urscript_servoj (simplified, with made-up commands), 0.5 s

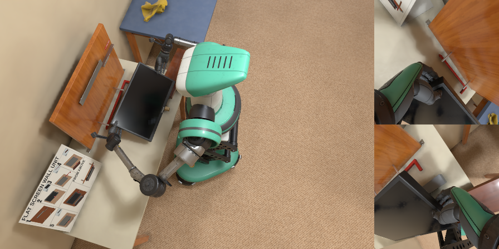R joints -20 37 26 118 75 -85 79, 355 -299 881, 7 92 -39, 37 -38 -84, 23, tips 15 42 122, 21 79 125, 3 81 125, -13 78 121, -28 76 110. L joints 74 55 -88 96 -84 40 -71, 535 97 912, 6 -95 -32, -41 -31 86, 24, tips 12 -29 123, 21 -68 125, 3 -69 126, -13 -73 122, -29 -71 109. Torso joints 286. Base. Camera 25 576 2302, 6 -35 -93, -99 -13 -2
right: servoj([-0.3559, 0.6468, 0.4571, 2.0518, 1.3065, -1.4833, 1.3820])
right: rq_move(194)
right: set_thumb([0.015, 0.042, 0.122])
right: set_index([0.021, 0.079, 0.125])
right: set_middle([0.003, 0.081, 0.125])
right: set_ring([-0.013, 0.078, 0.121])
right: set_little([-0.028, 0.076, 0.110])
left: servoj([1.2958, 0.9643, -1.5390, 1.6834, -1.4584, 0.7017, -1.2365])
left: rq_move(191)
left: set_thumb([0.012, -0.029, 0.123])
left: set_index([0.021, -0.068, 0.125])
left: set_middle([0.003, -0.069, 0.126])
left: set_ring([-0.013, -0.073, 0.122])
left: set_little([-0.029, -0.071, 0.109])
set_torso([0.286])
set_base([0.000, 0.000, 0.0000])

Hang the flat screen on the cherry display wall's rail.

right: servoj([-0.3494, 0.6623, 0.4865, 2.0688, 1.3200, -1.5043, 1.4057])
right: rq_move(234)
right: set_thumb([0.023, 0.063, 0.113])
right: set_index([0.021, 0.058, 0.121])
right: set_middle([0.004, 0.064, 0.120])
right: set_ring([-0.013, 0.072, 0.121])
right: set_little([-0.028, 0.077, 0.110])
left: servoj([1.3315, 0.9568, -1.5349, 1.6994, -1.4792, 0.7392, -1.1763])
left: rq_move(232)
left: set_thumb([0.029, -0.062, 0.109])
left: set_index([0.021, -0.050, 0.119])
left: set_middle([0.004, -0.052, 0.119])
left: set_ring([-0.013, -0.063, 0.119])
left: set_little([-0.028, -0.068, 0.109])
set_base([0.000, 0.000, -0.0001])
